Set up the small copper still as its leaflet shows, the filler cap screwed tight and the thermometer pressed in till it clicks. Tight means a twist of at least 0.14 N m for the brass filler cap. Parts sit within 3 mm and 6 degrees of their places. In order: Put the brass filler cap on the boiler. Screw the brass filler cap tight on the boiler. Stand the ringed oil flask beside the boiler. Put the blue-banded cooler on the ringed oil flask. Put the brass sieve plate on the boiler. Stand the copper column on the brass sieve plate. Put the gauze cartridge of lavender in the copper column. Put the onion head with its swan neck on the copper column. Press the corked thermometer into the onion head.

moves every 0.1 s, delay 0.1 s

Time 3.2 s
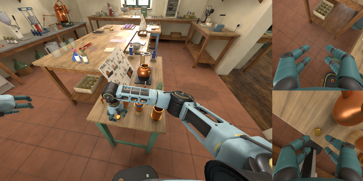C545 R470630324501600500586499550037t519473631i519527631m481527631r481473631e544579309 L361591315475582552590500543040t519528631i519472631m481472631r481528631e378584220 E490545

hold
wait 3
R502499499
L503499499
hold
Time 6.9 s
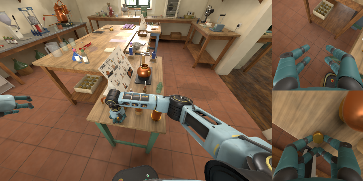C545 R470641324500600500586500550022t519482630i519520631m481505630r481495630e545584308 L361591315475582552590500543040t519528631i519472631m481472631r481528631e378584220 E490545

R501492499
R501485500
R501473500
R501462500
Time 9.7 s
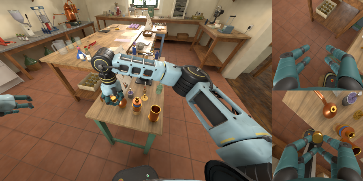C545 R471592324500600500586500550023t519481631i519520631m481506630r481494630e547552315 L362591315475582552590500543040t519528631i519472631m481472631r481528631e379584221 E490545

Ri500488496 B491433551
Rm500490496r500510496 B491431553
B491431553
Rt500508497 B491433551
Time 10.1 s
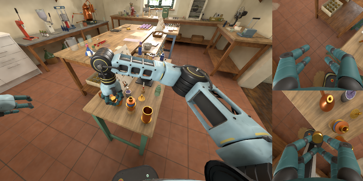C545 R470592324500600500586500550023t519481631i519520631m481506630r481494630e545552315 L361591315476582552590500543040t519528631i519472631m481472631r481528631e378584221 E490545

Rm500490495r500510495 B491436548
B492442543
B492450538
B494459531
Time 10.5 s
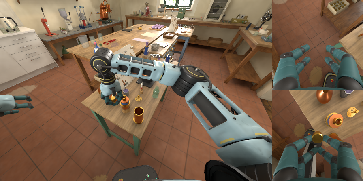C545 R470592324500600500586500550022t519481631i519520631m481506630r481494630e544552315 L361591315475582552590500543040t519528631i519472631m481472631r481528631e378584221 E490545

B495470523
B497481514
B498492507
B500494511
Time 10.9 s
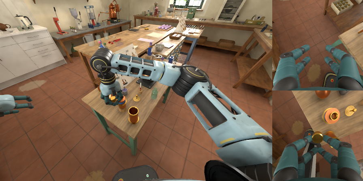C545 R469592324500600500586500550022t519481631i519520631m481506630r481494630e543552314 L361590315475582552590500543040t519528631i519472631m481472631r481528631e377584221 E490545

B500488524
B500477541
B499469555
B500463566
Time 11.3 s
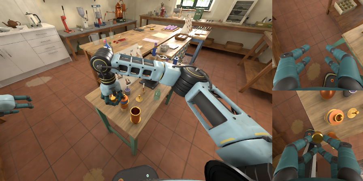C545 R471593324500600500586500550022t519481631i519520631m481506630r481494630e547552314 L362592315476582552590499543040t519528631i519472631m481472631r481528631e380584220 E490545

B500460572
B501459574
B501461571
B501465563
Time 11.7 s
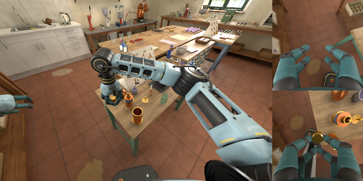C545 R470592324500600500586500550022t519481631i519520631m481506630r481494630e545552315 L361591315475582552590500543040t519528631i519472631m481472631r481528631e378584221 E490545

B500471552
B499479538
B499488522
B500495508
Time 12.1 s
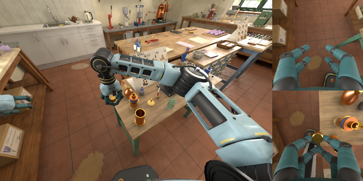C545 R470592324500600500586500550022t519481631i519520631m481506630r481494630e544552314 L361590315475582552590500543040t519528631i519472631m481472631r481528631e377584220 E490545

B500494502
B500488503
B501481506
B501474509
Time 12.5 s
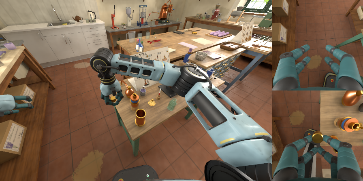C545 R470593324500600500586500550022t519481631i519520631m481506630r481494630e546552314 L362591315476582552590499543040t519528631i519472631m481472631r481528631e380584221 E490545

B501468511
B501461513
B502456515
B503450518
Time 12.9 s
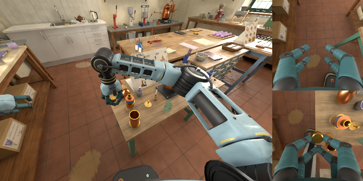C545 R470592324500600500586500550022t519481631i519520631m481506630r481494630e546552315 L362591315475582552590500543040t519528631i519472631m481472631r481528631e379584221 E490545

B503445519
B503440520
B503437522
B503433524
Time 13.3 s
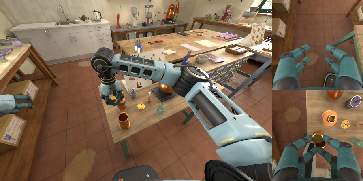C545 R470593324500600500586500550022t519481631i519520631m481506630r481494630e546552315 L362591315476582552590500543040t519528631i519472631m481472631r481528631e379584221 E490545

B503430525
B504427525
B504425526
B504424526
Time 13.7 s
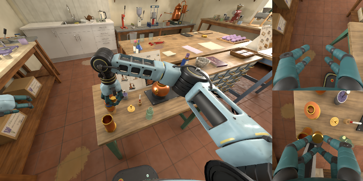C545 R470592324500600500586500550022t519481631i519520631m481506630r481494630e545552315 L361591315476582552590500543040t519528631i519472631m481472631r481528631e379584221 E490545

B504423526
B504423527
B504423527
B504424526
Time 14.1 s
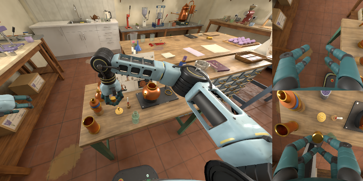C545 R470592324500600500586500550022t519481631i519520631m481506630r481494630e545552315 L361591315475582552590500543040t519528631i519472631m481472631r481528631e378584221 E490545

B504426525
B504428525
B504431524
B503434523
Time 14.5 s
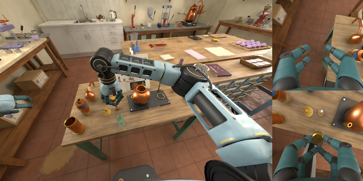C545 R470592324500600500586500550022t519481631i519520631m481506630r481494630e544552315 L361591315475582552590500543040t519528631i519472631m481472631r481528631e378584221 E490545

B503439521
B503443520
B502448518
B502453517
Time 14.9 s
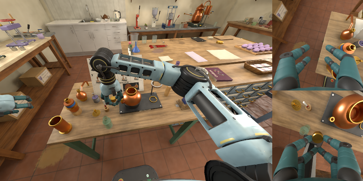C545 R470592324500600500586500550022t519481631i519520631m481506630r481494630e544552315 L361591315475582552590500543040t519528631i519472631m481472631r481528631e378584221 E490545

B502458515
B502464512
B501470510
B500477508
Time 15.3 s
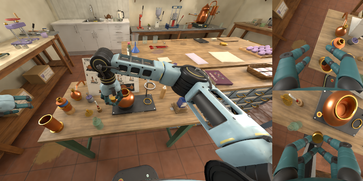C545 R470592324500600500586500550022t519481631i519520631m481506630r481494630e544552314 L361591315475582552590500543040t519528631i519472631m481472631r481528631e378584220 E490545

B500484506
B500491503
hold
hold
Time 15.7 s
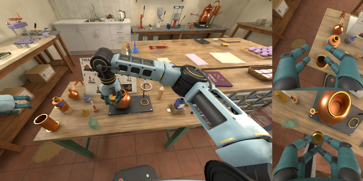C545 R470592324500600500586500550022t519481631i519520631m481506630r481494630e544552314 L361590315475582552590500543040t519528631i519472631m481472631r481528631e378584220 E490545

hold
hold
hold
E501500
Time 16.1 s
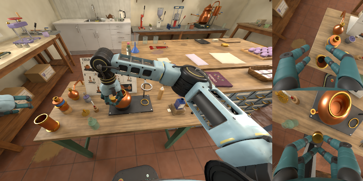C545 R470593324500600500586500550022t519481631i519520631m481506630r481494630e545552314 L361591315476582552590500543040t519528631i519472631m481472631r481528631e379584221 E490545

E514498
E542493
E572488
E592484
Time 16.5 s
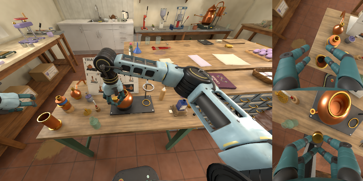C545 R475593325500600500589500546022t519481631i519520631m481506630r481494630e549552312 L365591322478582553592500538040t519528631i519472631m481472631r481528631e378584226 E493545

E589485
E564489
hold
hold
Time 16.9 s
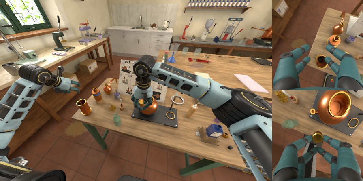C541 R508594327500600500599500513022t519481631i519520631m481506630r481494630e573554289 L405592361498582558600500504040t519528631i519472631m481472631r481528631e383586268 E513542

hold
hold
hold
hold
R500500501500494500500
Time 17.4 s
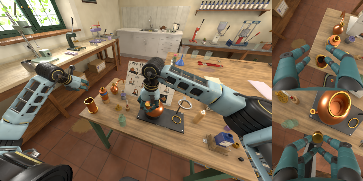C541 R513594326500600500600500508022t519481631i519520631m481506630r481494630e576554285 L411592366501582558600500499040t519528631i519472631m481472631r481528631e385586273 E516541

R500501504500487500500
R500503509501476500500
R500504513501466500500
R501505516501458500500t500508498i500486495m500489495r500511495
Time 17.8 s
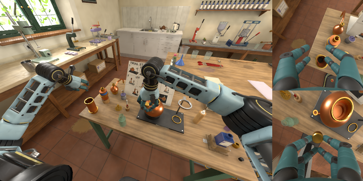C541 R513595329500600500596500527022t519481631i519520631m481506630r481494630e575554285 L411592366501582558600500499040t519528631i519472631m481472631r481528631e385586273 E516541

R500505518501453500500t500509497i500484494m500487493r500513493
R500506519501450500500t500511497i500482493m500485492r500514492
R500506519501449500500t500512496i500480492m500484491r500516491
R500506519501448500500t500513496m500483491r500517491
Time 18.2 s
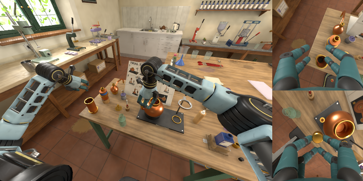C541 R513596334500600500575500566022t519481631i519519630m481506630r481495630e572554286 L411592366501582558600500499040t519528631i519472631m481472631r481528631e385586273 E516541

R500506520501448500500i500480492
R500506520501448500500
R501506520502448500500
R500506520502448500500
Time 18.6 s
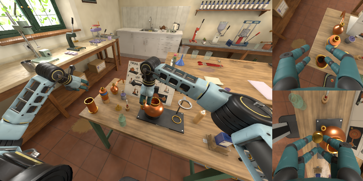C541 R512599340500600500530500596022t519481631i519519630m481505630r481495630e568553287 L411592366501582558600500499040t519528631i519472631m481472631r481528631e385586273 E516541

R501506520502448500500
R500506518501452500500
R500507516501458500500
R500513511501469500500
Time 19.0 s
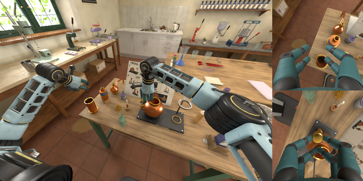C541 R512601347499600501477499597022t519481631i519519630m481505630r481495630e563553287 L411592366501582558600500499040t519528631i519472631m481472631r481528631e385586273 E516541

R500519507501479500500
R501517503
R501511500t500510497i500483494m500486493r500514493
Rt500506498i500488496m500492496r500508496
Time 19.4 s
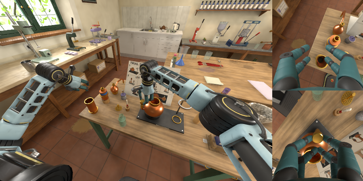C541 R512606349499600501455499589022t519481631i519519630m481505630r481495630e559555288 L411592366501582558600500499040t519528631i519472631m481472631r481528631e385586273 E516541

Rt500505499i500490497m500494497r500506497
hold
Ri500491497m500493497
R500500499
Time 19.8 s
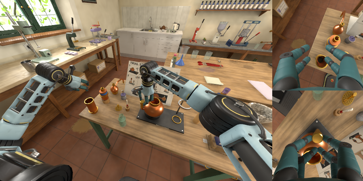C541 R512607350499600501454498589023t519480631i519519630m481506630r481494630e560556288 L411592366501582558600500499040t519528631i519472631m481472631r481528631e385586273 E516541

R500503499499500500500
R500507499497499499500
R500509499
R500509499
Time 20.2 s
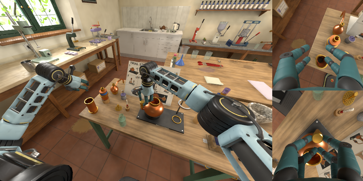C541 R512608350499600500454500589023t519480632i519519630m481506630r481494630e558556288 L411592366501582558600500499040t519528631i519472631m481472631r481528631e385586273 E516541

R500508499499500500500
R501507499
R501506499
R501504498
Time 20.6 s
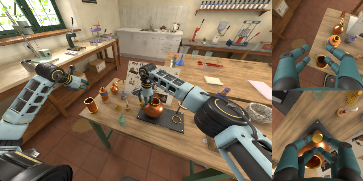C541 R512611350500600498454502589023t519480632i519519630m481506630r481494630e556557288 L411592366501582558600500499040t519528631i519472631m481472631r481528631e385586273 E516541

hold
R501501499
R501501499
Rt500507497i500490497m500492496r500508496
Rt500509497i500488496m500490495r500510495
Rt500510496i500486495m500488494r500512494
R501500498500502500500t500512496i500483494m500486493r500514493
R502500496500513500500t500513496i500482493m500484492r500516492
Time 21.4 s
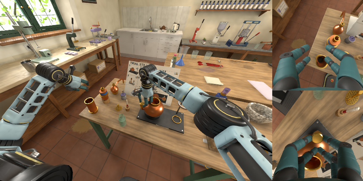C541 R512612350499600498454501589022t519481631i519519630m481506630r481494630e556558288 L411592366501582558600500499040t519528631i519472631m481472631r481528631e385586273 E516541

R503500494500527500500i500481493m500483491r500517491
R503500491500546500500
R502500488500560500500
R501500486500570500500
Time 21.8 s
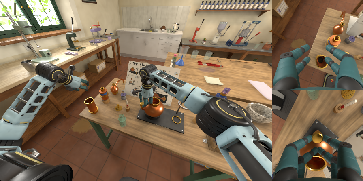C541 R512611349499600498475501597021t518481631i519519630m481505630r481495630e558558288 L411592366501582558600500499040t519528631i519472631m481472631r481528631e385586273 E516541

R498501485500575500500
R496501485500577500500e510508499
R493500486500578500500
R491500488500578500500
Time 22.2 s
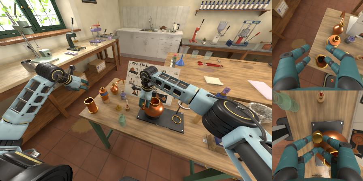C541 R512612345498600500548501588021t518481631i519519630m481505630r481495630e563559287 L411592366501582558600500499040t519528631i519472631m481472631r481528631e385586273 E516541

R489500491500578500500
R488501493500578500500
R487500496500578500500
R487500499500578500500
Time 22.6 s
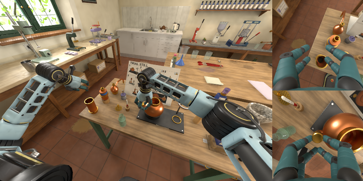C541 R509612342499600501597501524021t518481631i519519630m481505630r481495630e564561287 L411592366501582558600500499040t519528631i519472631m481472631r481528631e385586273 E516541

R487500502500578500500
R488500504500578500500
R490500507500579500500
R492500509501578500500
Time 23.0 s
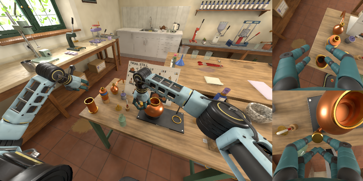C541 R505612343500600502583501445021t518481631i519519630m481505630r481495630e559561287 L411592366501582558600500499040t519528631i519472631m481472631r481528631e385586273 E516541

R494500510501578500500
R497500511501578500500
R500500512501578500500
R503500512501578500500
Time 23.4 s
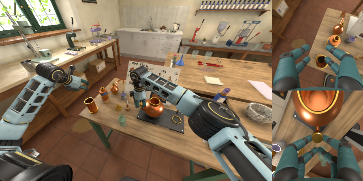C541 R502612346502600501516501401021t518481631i519518630m481505630r481495630e552560287 L411592366501582558600500499040t519528631i519472631m481472631r481528631e385586273 E516541

R506500511501578500500
R508500510501578500500
R510500508500578500500
R512500506500578500500
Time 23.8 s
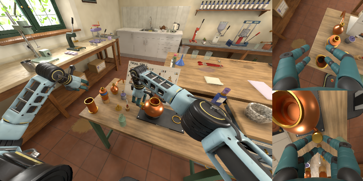C541 R503612350502600500438502422021t518481631i519518630m481505630r481495630e545559287 L411592366501582558600500499040t519528631i519472631m481472631r481528631e385586273 E516541

R513500503501578500500
R514500501501578500500
R515500498501577500500
R513500496501568500500e517508502
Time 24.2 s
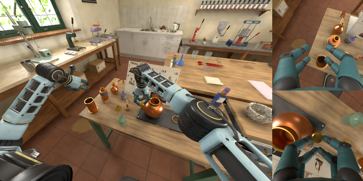C541 R507612353502600498400502493021t518481631i519518630m481505630r481495630e544558286 L411592366501582558600500499040t519528631i519472631m481472631r481528631e385586273 E516541

R510500495501556500500e515510502
R507500495500537501500e511509501
Re507504500
hold
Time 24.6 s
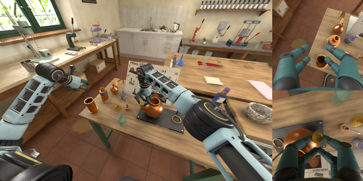C541 R510612352501600498416502554021t518481631i519518630m481505630r481495630e549561287 L411592366501582558600500499040t519528631i519472631m481472631r481528631e385586273 E516541

hold
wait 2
Rt500510497i500486495m500487494r500513494
Rt500503499i500495499m500496498r500504498
Rt500499500i500501500m500501500r500499500
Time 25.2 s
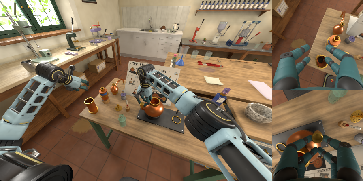C541 R510612352500600498420501560023t518480631i519519631m481506630r481494630e550561287 L411592366501582558600500499040t519528631i519472631m481472631r481528631e385586273 E516541

Rt500497500i500503500m500503500r500497500
Rt500495500i500505500m500505500r500495500
Rt500490500i500511500m500517500r500483500
Rt500492500i500508501
Rt500499500i500502501m500514501r500486501
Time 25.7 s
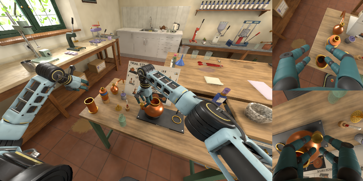C541 R510612352500600498420501560037t518473631i519526631m481515631r481486630e550561287 L411592366501582558600500499040t519528631i519472631m481472631r481528631e385586273 E516541

Ri500498500r500489501
Rr500490501
R502500498501498500500r500490501
R499499496502487500500m500501500r500490501
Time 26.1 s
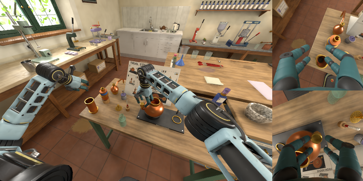C541 R510612352500600498420502560036t518474631i519526631m481525631r481479630e551561287 L412592366501582558600500499040t519528631i519472631m481472631r481528631e386586273 E516541

R496499493502473500500r500490502
R494498490502454501500r500490502
R494499489501439501500t500506500i500495500m500494500r500500501
R496500489500429500500r500511500
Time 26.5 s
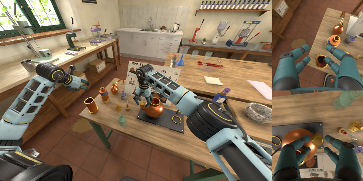C541 R509612350500600500406500534035t518474631i519526631m481525631r481471632e552562287 L412592366501582558600500499040t519528631i519472631m481472631r481528631e385586273 E516541

R497501489500425500500
R499500491500424500500t500506500i500495500m500495500r500507499
R500500494500424500500i500495500m500496500r500505500
R501499496500424500500t500501499i500499499m500498499r500503499
